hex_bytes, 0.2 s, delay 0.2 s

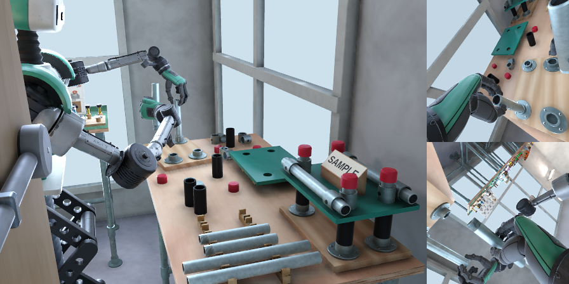R -229 359 1505, 13 2 99, -99 3 13, 18, tips 15 31 124, 21 63 125, 5 64 125, -12 65 121, -27 60 109. L -165 372 1661, 0 100 0, -92 0 40, 19, tips 18 -31 124, 23 -65 125, 5 -64 125, -10 -40 62, -21 -39 56. Base. Camera 566, -1 32 95, 100 3 0

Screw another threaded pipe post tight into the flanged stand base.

800800800800800800F868097FC80D8008008008008008008008008008008008008017F67FA8197FE83CBCB80081E8038057D280480C7E0801800800800800800800800800800
